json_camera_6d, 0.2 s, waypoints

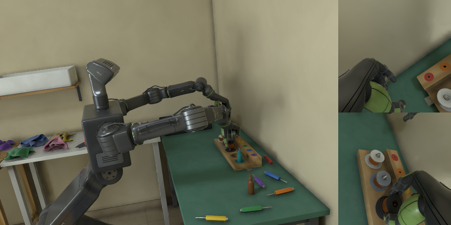R 308 155 1448, 14 95 27, 59 -30 75, 35, tips 15 20 124, 24 68 126, 7 71 125, -10 43 57, -22 41 52. L 312 13 1625, 16 95 25, -98 18 -4, 25, tips 15 -19 124, 15 -75 125, 6 -43 74, -10 -40 66, -21 -39 60. Base. Camera 663, -12 -95 -29
{"right": {"position": [0.308, 0.155, 1.448], "rotation": [-0.798, -0.051, 0.600, 0.586, -0.298, 0.754], "gripper": 0.035, "thumb": [0.015, 0.020, 0.124], "index": [0.024, 0.068, 0.126], "middle": [0.007, 0.071, 0.125], "ring": [-0.010, 0.043, 0.057], "little": [-0.022, 0.041, 0.052]}, "left": {"position": [0.312, 0.013, 1.625], "rotation": [0.080, 0.245, -0.966, -0.983, 0.179, -0.036], "gripper": 0.025, "thumb": [0.015, -0.019, 0.124], "index": [0.015, -0.075, 0.125], "middle": [0.006, -0.043, 0.074], "ring": [-0.010, -0.040, 0.066], "little": [-0.021, -0.039, 0.060]}, "base": [0.000, 0.000, 0.000]}

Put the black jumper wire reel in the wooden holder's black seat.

{"right": {"position": [0.308, 0.160, 1.449], "rotation": [-0.798, -0.051, 0.601, 0.586, -0.298, 0.753], "gripper": 0.019, "thumb": [0.016, 0.027, 0.123], "index": [0.023, 0.062, 0.124], "middle": [0.007, 0.069, 0.125], "ring": [-0.010, 0.043, 0.057], "little": [-0.021, 0.041, 0.052]}, "left": {"position": [0.312, 0.013, 1.625], "rotation": [0.080, 0.245, -0.966, -0.983, 0.179, -0.036], "gripper": 0.025, "thumb": [0.015, -0.019, 0.124], "index": [0.016, -0.075, 0.125], "middle": [0.006, -0.043, 0.074], "ring": [-0.010, -0.040, 0.066], "little": [-0.021, -0.039, 0.060]}, "base": [0.000, 0.000, 0.000]}
